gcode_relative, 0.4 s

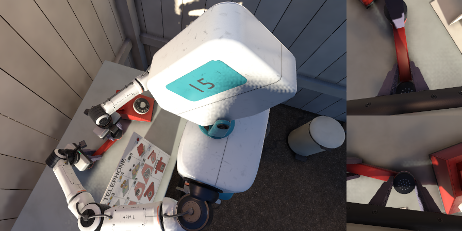R 498 36 41, -1 0 -100, -28 -96 0, 57. L 554 168 20, -13 -29 -95, -92 39 0, 31. Base. Camera 114 216 1058, 13 -34 -93, -95 -33 -1

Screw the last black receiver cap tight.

T1 G91 G1 X0.3 Y0.1 Z0.0 A0.1 B-0.2 C-39.0 S54.0
T2 G91 G1 X0.0 Y0.0 Z0.0 A0.0 B0.0 C0.0 S0.4
